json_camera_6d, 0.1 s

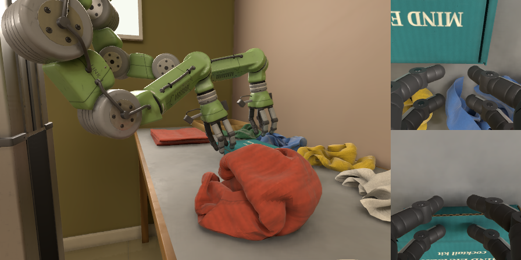R 90 50 726, 33 91 25, -30 -14 94, 24, tips 18 -20 146, 18 20 146, -18 20 146, -18 -20 147. L 257 3 856, 19 96 22, -31 -16 94, 24, tips 18 20 147, 18 -20 147, -18 -20 147, -18 20 147. Base. Camera 241, 0 -99 -16
{"right": {"position": [0.090, 0.050, 0.726], "rotation": [-0.893, 0.387, -0.229, -0.304, -0.144, 0.942], "gripper": 0.024, "thumb": [0.018, -0.020, 0.146], "index": [0.018, 0.020, 0.146], "middle": [-0.018, 0.020, 0.146], "ring": [-0.018, -0.020, 0.147]}, "left": {"position": [0.257, 0.003, 0.856], "rotation": [-0.931, 0.247, -0.268, -0.311, -0.157, 0.937], "gripper": 0.024, "thumb": [0.018, 0.020, 0.147], "index": [0.018, -0.020, 0.147], "middle": [-0.018, -0.020, 0.147], "ring": [-0.018, 0.020, 0.147]}, "base": [0.000, 0.000, 0.000]}

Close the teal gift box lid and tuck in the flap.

{"right": {"position": [0.090, 0.050, 0.726], "rotation": [-0.894, 0.386, -0.230, -0.304, -0.145, 0.941], "gripper": 0.024, "thumb": [0.018, -0.020, 0.146], "index": [0.018, 0.019, 0.146], "middle": [-0.018, 0.020, 0.146], "ring": [-0.018, -0.020, 0.146]}, "left": {"position": [0.269, 0.012, 0.846], "rotation": [-0.944, 0.166, -0.285, -0.310, -0.156, 0.938], "gripper": 0.024, "thumb": [0.018, 0.020, 0.147], "index": [0.018, -0.020, 0.147], "middle": [-0.018, -0.020, 0.147], "ring": [-0.018, 0.020, 0.147]}, "base": [0.000, 0.000, 0.000]}
